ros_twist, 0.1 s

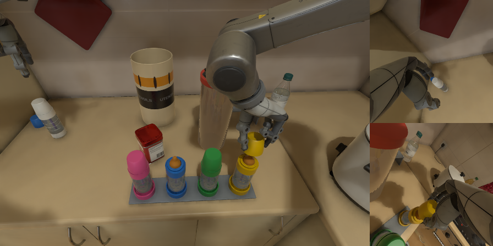R 461 -106 209, -16 -4 -99, 49 -87 -5, 41, tips 14 21 134, 26 79 135, 6 78 136, -11 46 60. L 509 501 343, 0 0 -100, -71 -71 0, 62, tips 12 -11 134, 25 -89 135, 7 -90 135, -11 -43 71. Base. Head 10 42. Camera 136 16 545, 73 12 -67, 17 -99 0

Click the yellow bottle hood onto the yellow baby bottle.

right_twist: {linear: {x: 0.001, y: -0.005, z: -0.086}, angular: {x: 0.00, y: 0.24, z: -0.02}}
right_gripper: {position: 0.026}
right_thumb: {thumb_x: 0.000, thumb_y: 0.000, thumb_z: 0.000}
right_index: {index_x: 0.000, index_y: 0.000, index_z: 0.000}
right_middle: {middle_x: 0.000, middle_y: 0.000, middle_z: 0.000}
right_ring: {ring_x: 0.000, ring_y: 0.000, ring_z: 0.000}
left_twist: {linear: {x: 0.003, y: 0.001, z: -0.002}, angular: {x: 0.00, y: 0.00, z: 0.00}}
left_gripper: {position: 0.063}
left_thumb: {thumb_x: 0.000, thumb_y: 0.000, thumb_z: 0.000}
left_index: {index_x: 0.000, index_y: 0.000, index_z: 0.000}
left_middle: {middle_x: 0.000, middle_y: 0.000, middle_z: 0.000}
left_ring: {ring_x: 0.000, ring_y: 0.000, ring_z: 0.000}
cmd_vel: {linear: {x: 0.000, y: 0.000}, angular: {z: 0.00}}
head: {pan: 0.00, tilt: 0.00}
